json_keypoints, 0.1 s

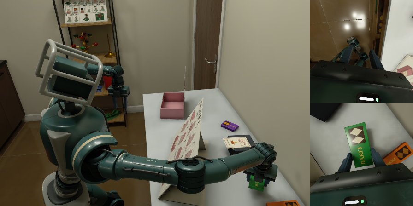R 590 -476 59, 27 17 -95, 53 -85 0, 54. L 332 259 158, 0 0 -100, 72 -70 0, 50. Base. Camera -92 -858 826, 44 75 -49, 85 -53 -5
{"right": {"points": [558.1, -495.3, 172.8, 570.4, -444.0, 58.7, 610.0, -507.0, 58.9]}, "left": {"points": [332.3, 258.4, 277.6, 357.2, 234.5, 157.5, 307.1, 283.2, 157.7]}, "base": [0.0, 0.0, 0.000]}

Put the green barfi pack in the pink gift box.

{"right": {"points": [558.4, -494.6, 173.4, 571.2, -444.2, 59.4, 609.6, -505.3, 59.5]}, "left": {"points": [332.8, 258.0, 277.6, 357.7, 234.2, 157.4, 307.6, 282.9, 157.8]}, "base": [0.0, 0.2, 0.000]}
